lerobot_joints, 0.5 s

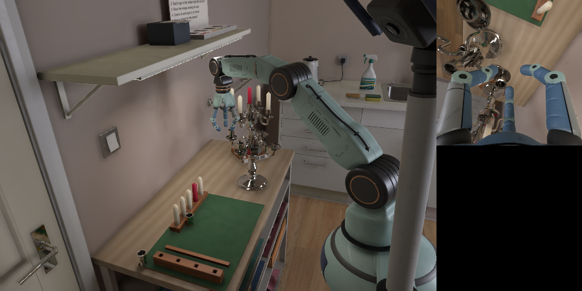R joints 30 44 48 2 86 -20, 548 -318 274, -4 1 -100, 98 -19 -4, 45, tips 0 -31 147, 27 15 146, -26 16 146. Torso joints 310. Base. Camera 82 816 775, 37 -82 -43, -92 -39 -4
{"j1.pos": 30.4, "j2.pos": 44.1, "j3.pos": 47.8, "j4.pos": 2.3, "j5.pos": 85.7, "j6.pos": -19.9, "grip.pos": 32, "thumb_x.pos": 0.0, "thumb_y.pos": -30.8, "thumb_z.pos": 146.6, "index_x.pos": 26.7, "index_y.pos": 14.9, "index_z.pos": 146.1, "middle_x.pos": -26.4, "middle_y.pos": 15.7, "middle_z.pos": 146.2, "t1.pos": 309.5, "forward.pos": 0.0, "left.pos": 0.0, "turn_left.pos": 0.0}

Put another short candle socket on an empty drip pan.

{"j1.pos": 19.8, "j2.pos": 35.6, "j3.pos": 66.6, "j4.pos": 2.2, "j5.pos": 73.2, "j6.pos": -8.5, "grip.pos": 32, "thumb_x.pos": 0.0, "thumb_y.pos": -30.9, "thumb_z.pos": 146.6, "index_x.pos": 26.9, "index_y.pos": 14.9, "index_z.pos": 146.0, "middle_x.pos": -26.5, "middle_y.pos": 15.8, "middle_z.pos": 146.1, "t1.pos": 309.5, "forward.pos": 0.0, "left.pos": -0.1, "turn_left.pos": 0.0}
